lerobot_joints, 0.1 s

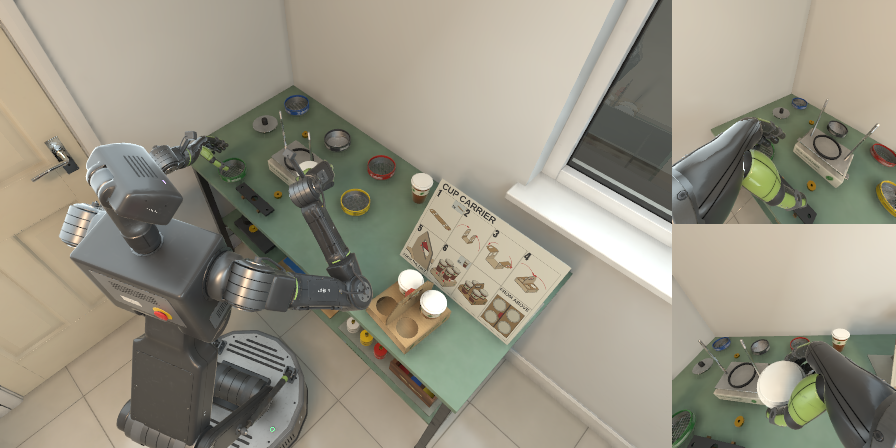R joints 33 35 -23 131 27 -90 91, 499 -151 270, 38 60 -70, 84 -54 0, 60, tips 14 9 124, 20 84 125, 4 84 125, -12 80 121, -27 81 109. L joints 30 31 -25 134 20 -93 93, 484 134 256, 40 -58 -71, -82 -57 0, 86, tips 15 4 124, 21 -97 125, 4 -97 125, -12 -98 121, -27 -95 107. Torso joints 434. Base. Camera -314 -583 1266, 54 23 -81, 36 -93 -3
{"right_j1.pos": 33.3, "right_j2.pos": 34.7, "right_j3.pos": -22.6, "right_j4.pos": 131.1, "right_j5.pos": 27.1, "right_j6.pos": -89.5, "right_j7.pos": 91.1, "right_grip.pos": 63, "right_thumb_x.pos": 14.5, "right_thumb_y.pos": 9.3, "right_thumb_z.pos": 124.3, "right_index_x.pos": 20.4, "right_index_y.pos": 84.2, "right_index_z.pos": 125.4, "right_middle_x.pos": 4.5, "right_middle_y.pos": 84.3, "right_middle_z.pos": 125.2, "right_ring_x.pos": -12.2, "right_ring_y.pos": 79.8, "right_ring_z.pos": 121.3, "right_little_x.pos": -27.5, "right_little_y.pos": 80.6, "right_little_z.pos": 109.2, "left_j1.pos": 30.1, "left_j2.pos": 31.2, "left_j3.pos": -24.7, "left_j4.pos": 134.4, "left_j5.pos": 19.8, "left_j6.pos": -92.7, "left_j7.pos": 93.0, "left_grip.pos": 89, "left_thumb_x.pos": 15.2, "left_thumb_y.pos": 3.9, "left_thumb_z.pos": 124.1, "left_index_x.pos": 21.4, "left_index_y.pos": -96.9, "left_index_z.pos": 125.4, "left_middle_x.pos": 4.4, "left_middle_y.pos": -97.2, "left_middle_z.pos": 125.4, "left_ring_x.pos": -12.3, "left_ring_y.pos": -97.5, "left_ring_z.pos": 121.4, "left_little_x.pos": -26.9, "left_little_y.pos": -94.9, "left_little_z.pos": 107.0, "t1.pos": 433.6, "forward.pos": 0.0, "left.pos": 0.0, "turn_left.pos": 0.0}

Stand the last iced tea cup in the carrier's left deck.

{"right_j1.pos": 33.7, "right_j2.pos": 34.3, "right_j3.pos": -22.9, "right_j4.pos": 130.8, "right_j5.pos": 26.9, "right_j6.pos": -89.7, "right_j7.pos": 91.1, "right_grip.pos": 47, "right_thumb_x.pos": 16.1, "right_thumb_y.pos": 30.3, "right_thumb_z.pos": 122.3, "right_index_x.pos": 19.9, "right_index_y.pos": 71.4, "right_index_z.pos": 124.8, "right_middle_x.pos": 4.0, "right_middle_y.pos": 76.9, "right_middle_z.pos": 124.2, "right_ring_x.pos": -12.5, "right_ring_y.pos": 77.3, "right_ring_z.pos": 120.8, "right_little_x.pos": -27.4, "right_little_y.pos": 80.5, "right_little_z.pos": 109.3, "left_j1.pos": 29.9, "left_j2.pos": 31.4, "left_j3.pos": -24.4, "left_j4.pos": 134.1, "left_j5.pos": 20.0, "left_j6.pos": -92.2, "left_j7.pos": 92.9, "left_grip.pos": 90, "left_thumb_x.pos": 15.2, "left_thumb_y.pos": 3.9, "left_thumb_z.pos": 124.1, "left_index_x.pos": 21.3, "left_index_y.pos": -97.4, "left_index_z.pos": 125.2, "left_middle_x.pos": 4.4, "left_middle_y.pos": -96.8, "left_middle_z.pos": 125.5, "left_ring_x.pos": -12.3, "left_ring_y.pos": -97.7, "left_ring_z.pos": 121.3, "left_little_x.pos": -27.6, "left_little_y.pos": -97.3, "left_little_z.pos": 106.1, "t1.pos": 433.7, "forward.pos": -25.7, "left.pos": -28.7, "turn_left.pos": -5.3}
